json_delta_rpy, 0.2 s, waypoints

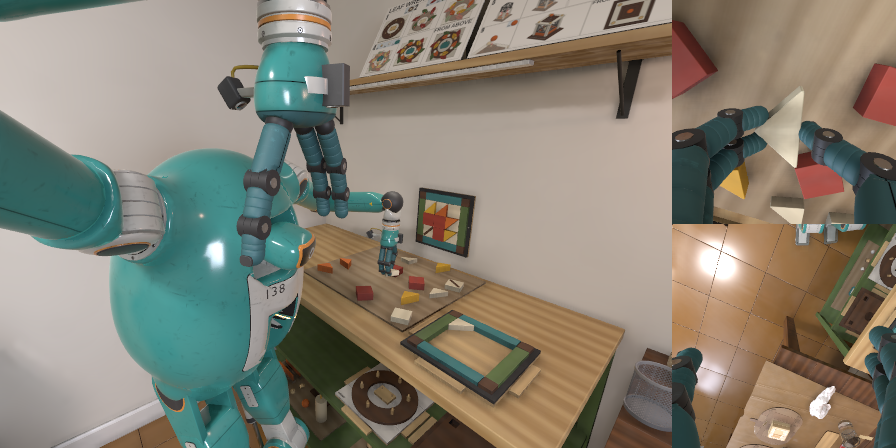R 327 -250 451, 0 0 -100, 0 100 0, 126, tips 0 -75 146, 12 74 147, -12 74 147. L 244 489 74, 0 0 -100, 12 99 0, 23, tips 0 19 145, 12 -20 146, -12 -21 146. Base. Camera 472 -506 534, -38 88 -28, 92 39 0

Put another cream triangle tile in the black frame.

{"left": {"position": {"x": 3.9, "y": -4.1, "z": 1.3}, "rotation": {"roll": -0.3, "pitch": 0.0, "yaw": 0.2}, "grip": 0.06, "thumb": {"thumb_x": 0.0, "thumb_y": -9.3, "thumb_z": -3.2}, "index": {"index_x": 0.0, "index_y": 7.3, "index_z": -2.2}, "middle": {"middle_x": 0.0, "middle_y": 6.6, "middle_z": -1.7}}, "base": {"forward": 0.0, "left": -0.1, "turn_left": 0.0}}
